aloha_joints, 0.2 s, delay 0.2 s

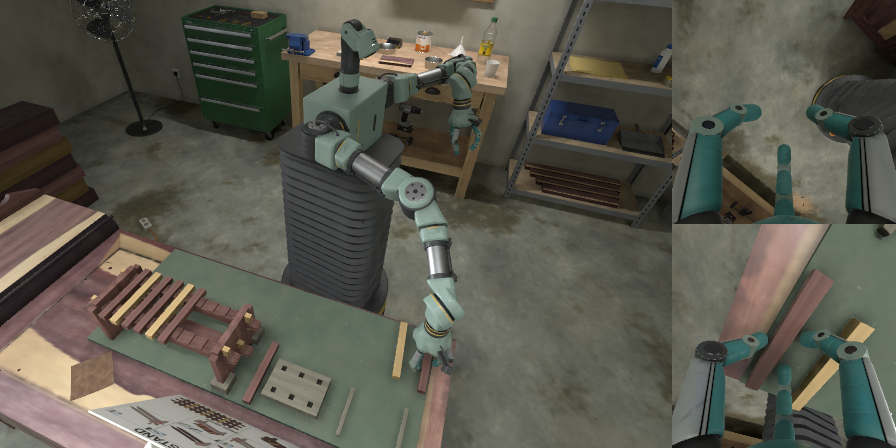R joints 90 8 122 53 -89 -76 133, 567 -489 38, 0 0 -100, -98 -19 0, 43, tips 0 -30 146, 26 14 147, -25 15 146. L joints 101 60 -81 138 -123 113 -56, 386 240 273, 25 -5 -97, -14 -99 2, 59, tips 0 37 146, 33 -19 147, -33 -19 147. Torso joints 333. Base. Camera 600 -1051 969, -37 64 -67, 85 52 3
[1.766, 1.040, -1.405, 2.409, -2.152, 1.976, -0.982, 0.42, 0.000, 0.037, 0.146, 0.033, -0.019, 0.147, -0.033, -0.019, 0.147, 1.562, 0.139, 2.137, 0.927, -1.550, -1.323, 2.330, 0.30, 0.000, -0.030, 0.146, 0.026, 0.014, 0.147, -0.025, 0.015, 0.146, 0.333, 0.000, 0.000, 0.000]

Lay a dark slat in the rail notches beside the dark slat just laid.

[1.769, 1.040, -1.404, 2.408, -2.150, 1.978, -0.983, 0.42, 0.000, 0.038, 0.146, 0.033, -0.019, 0.147, -0.033, -0.019, 0.147, 1.558, 0.146, 2.154, 0.917, -1.567, -1.306, 2.331, 0.29, 0.000, -0.028, 0.146, 0.024, 0.014, 0.147, -0.025, 0.015, 0.146, 0.332, 0.000, 0.000, 0.000]
